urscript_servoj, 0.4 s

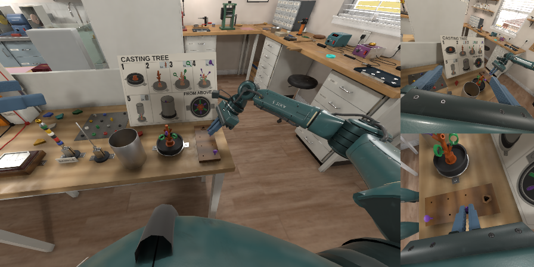R joints 64 44 -66 83 -80 71 -56, 533 -154 46, 4 59 -81, 100 -8 0, 8. L joints 29 36 24 124 -97 89 -10, 452 277 313, 70 -65 -29, -68 -74 2, 110. Torso joints 410. Base. Camera 110 -17 461, 70 -15 -70, -21 -98 0
servoj([1.1108, 0.7628, -1.1464, 1.4431, -1.4014, 1.2350, -0.9694]) # right
rq_move(238) # right
servoj([0.5040, 0.6228, 0.4104, 2.1617, -1.7003, 1.5547, -0.1810]) # left
rq_move(0) # left
set_torso([0.410])
set_base([0.000, 0.000, 0.0000])

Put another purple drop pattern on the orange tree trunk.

servoj([1.2762, 0.6601, -1.2100, 1.5007, -1.5391, 1.3221, -0.6256]) # right
rq_move(255) # right
servoj([0.5033, 0.6227, 0.4116, 2.1606, -1.6997, 1.5548, -0.1824]) # left
